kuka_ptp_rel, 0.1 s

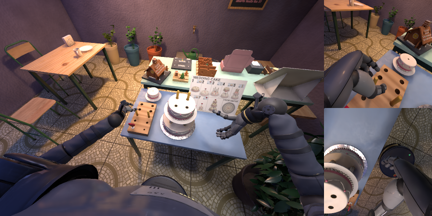R joints 25 43 -20 113 74 -99 144, 465 -184 305, 17 86 -47, -18 -45 -88, 96, tips 15 -28 114, 21 121 114, 4 122 116, -13 122 112, -29 118 91. L joints -2 48 -23 109 -8 -46 126, 543 317 195, 63 -43 -65, -57 -82 0, 21, tips 14 -22 124, 15 -72 126, 7 -43 74, -10 -40 66, -21 -39 60. Torso joints 800. Base. Head 13 52. Camera 123 17 785, 60 14 -78, 22 -97 0

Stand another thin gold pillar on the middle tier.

L: PTP_REL {A1 -0.51, A2 -0.77, A3 0.49, A4 -2.71, A5 -1.26, A6 2.38, A7 0.76}
